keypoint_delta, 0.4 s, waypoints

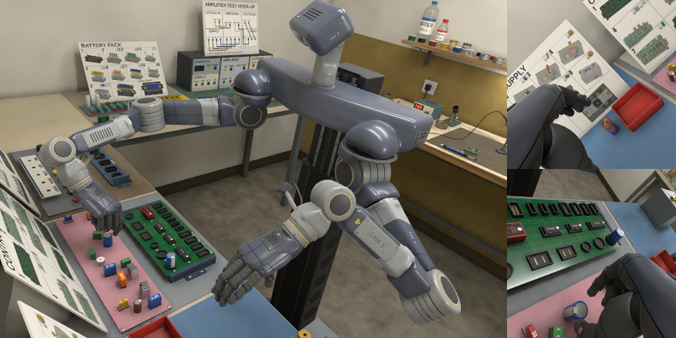R -297 679 809, 0 100 0, 96 0 -27, 19, tips 15 23 124, 15 71 126, 6 43 74, -10 40 66, -21 40 59. L 60 550 531, -17 98 -9, 86 20 48, 96, tips 15 12 123, 21 -106 124, 4 -106 125, -13 -107 122, -28 -104 102. Base. Camera 741, 7 48 87, 99 -14 0

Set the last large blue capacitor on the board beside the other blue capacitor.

R499522500504499500491500503t500505500i500494500m500500500r500500500l500500499 L500500500 B500500500
